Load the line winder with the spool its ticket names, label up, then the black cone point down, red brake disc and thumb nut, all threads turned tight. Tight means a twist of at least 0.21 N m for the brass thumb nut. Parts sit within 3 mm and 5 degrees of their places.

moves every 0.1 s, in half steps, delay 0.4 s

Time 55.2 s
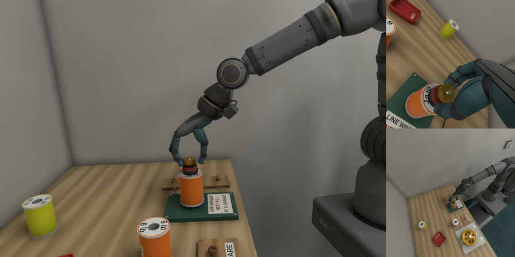C515 R496557396502600500400502504034t513516604i520562606m506563605e592482380

R496498502497350503500
R498500501496350502500
R500502500497350499500
R500500500497352499500
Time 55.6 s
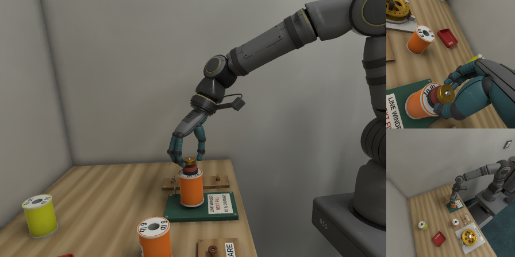C515 R495557396502600501417502444034t513516604i520562606m506563605e582484382

R500500500497368499500
R501500502497410499500
hold
R503498501500482500500
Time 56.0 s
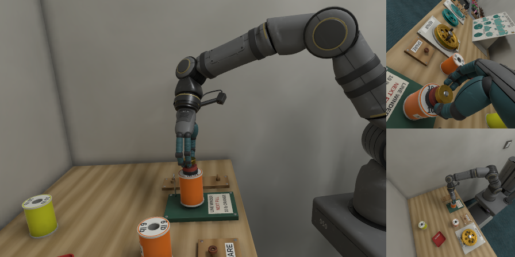C515 R495557396500600501482501402034t513516604i520562606m506563605e564493387

R500498500500494500500
hold
hold
hold
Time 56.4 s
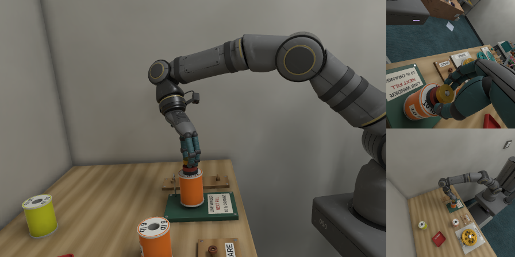C515 R495557396500600500538500408034t513516604i520562606m506563605e554503390

R500500500500502500500t500504500i500494499m500496500
R500500500500504500500t500505500
R500500500500506500500i500494500m500496500e501496493
R500498500500512500500t500504500i500501500m500496500e505494491
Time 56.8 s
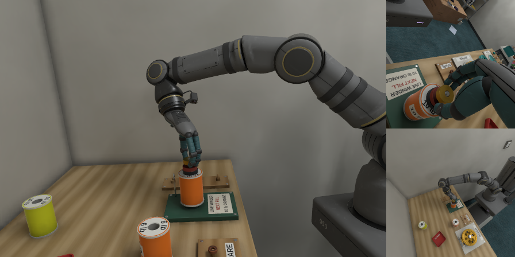C515 R495557396500600500541500409034t513516604i520562606m506563605e553503390

R500498500500528500500t500506499i500497499
R501498502500552500500t502520494i499490497m499491497
R500500500500586500500t503529488i498485495m499487494
R500500500500614500500t503522493i498489497m499490496
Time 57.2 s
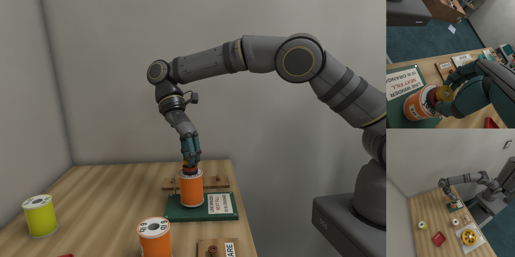C515 R495557396500600500539500408026t513520604i520558605m506559605e554503390

R500498500500634500500i498489497m500489496
R500498500500644500500
R500498500500648500500t502519494i499490498m500491497
R500498500500648500500
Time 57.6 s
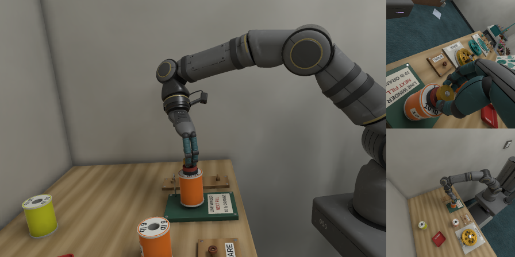C515 R495557396500600500511500401022t513522604i520557605m505558605e557499389

R500500500500646500500
R501500502500644500500t502517495i499492498m499492497
R500500500501630502500t502515496i499493498m499493498
R500500500501614502500t502513497
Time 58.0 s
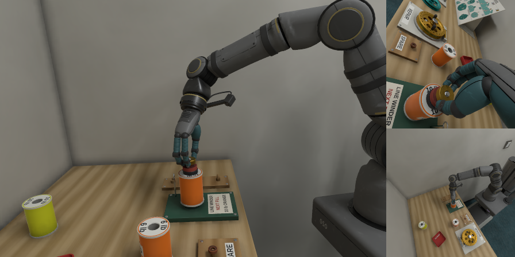C515 R495557396501600500440501420023t513522604i520557605m506557605e572489385

R500500500502602504500t502512497
R499500498501596502500i498492498
R497500499503594501500
R497500499503594501500
